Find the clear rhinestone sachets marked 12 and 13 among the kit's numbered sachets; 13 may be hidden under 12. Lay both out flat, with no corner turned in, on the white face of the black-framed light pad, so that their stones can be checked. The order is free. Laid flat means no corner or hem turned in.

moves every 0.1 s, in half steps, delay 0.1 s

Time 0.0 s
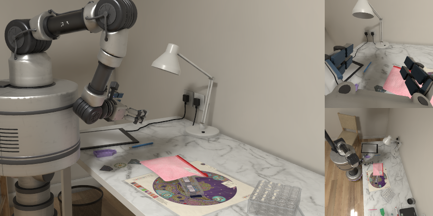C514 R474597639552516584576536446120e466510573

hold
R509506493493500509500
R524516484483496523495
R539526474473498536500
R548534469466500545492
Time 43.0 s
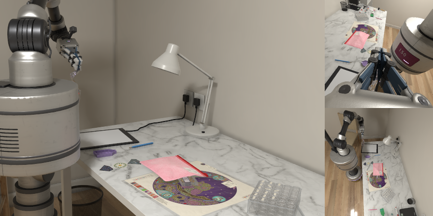C514 R411567702548547426416500445002e384484686

hold
hold
hold
hold
hold
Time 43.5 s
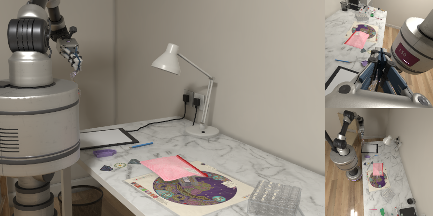C514 R411566702548547426416500445002e384484686

hold
hold
R503504493
R506510485
R511514478
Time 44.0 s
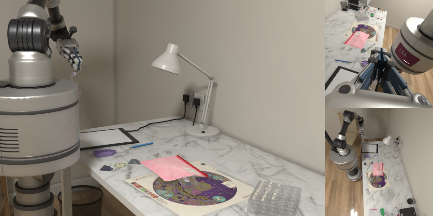C514 R411567702548547426416500445002e384484686

R512518474
R514522474
R517528477
R517532493
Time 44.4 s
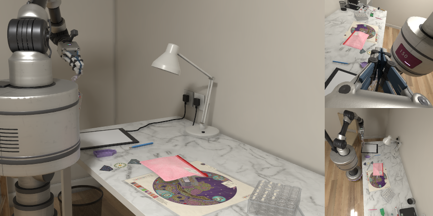C514 R413570697548547426416500445002e385483685

R518532511500498500500
R516530524
R517528530
R517528530502496500500
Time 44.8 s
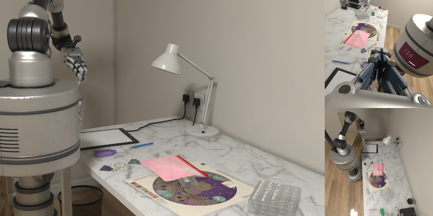C514 R416576698549547426417500445002e387487688

R519528530
R521526529502496500500
R523524529500496502500
R524524529500494502500
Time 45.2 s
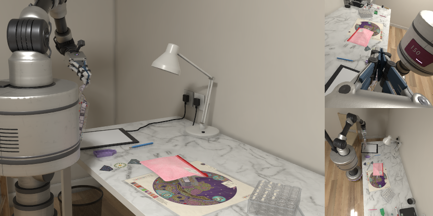C514 R420582704550547427418500443002e388494692

R524526529502494500500
R524526529502494500500
R523526529502494500500
R522522525502494502500
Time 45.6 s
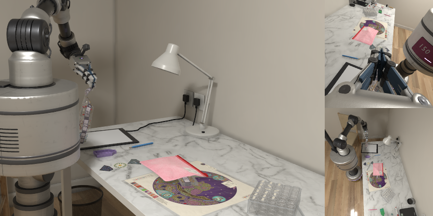C514 R425587710552548429420500440002e390501694

R520520523
R517518518500496500500
R513514516500496500500
R507508509
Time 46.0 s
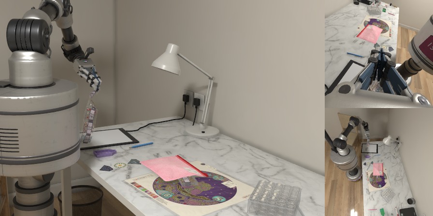C514 R429591714554548431421500438002e392506696

hold
hold
hold
hold
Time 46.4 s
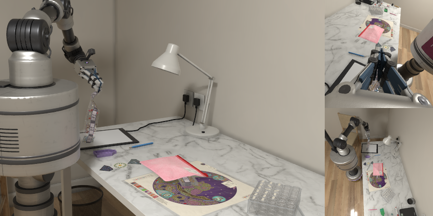C514 R430592715555549432422500437002e392508696

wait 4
R501506510500494502500
R505514519502488502500
R506522529503482504500
R507526535505478505500
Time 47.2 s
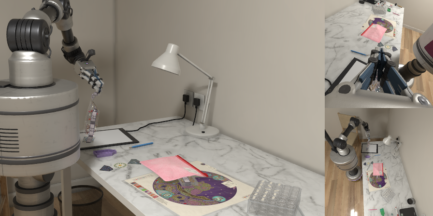C514 R431594718558550435426500433002e392508697

R511532545505472505500
R514536551507468507500
R514542556507466507500
R515542558507464509500
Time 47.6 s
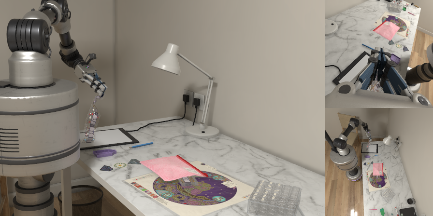C514 R433600727567554449440499420002e390511697

R517544560505462509500
R519542560505464509500
R525544557505466509500
R528544554504466512500
